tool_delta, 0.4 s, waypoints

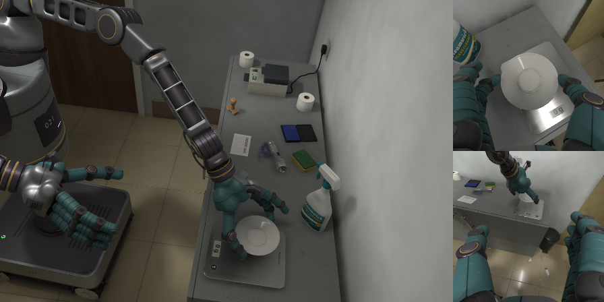R -270 900 649, 91 42 3, 8 -11 -99, 202, tips 0 -119 232, 37 116 235, 0 116 235, -37 116 235. L 174 1069 678, 50 79 -35, -58 2 -81, 142, tips 0 89 232, 37 -124 232, 0 -81 235, -37 -125 232. Camera 1157, 5 72 70, 100 -7 0

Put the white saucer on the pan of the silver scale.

R500500500500500500500 L497515530498503501485t500487501i500500500m500519500r500500500
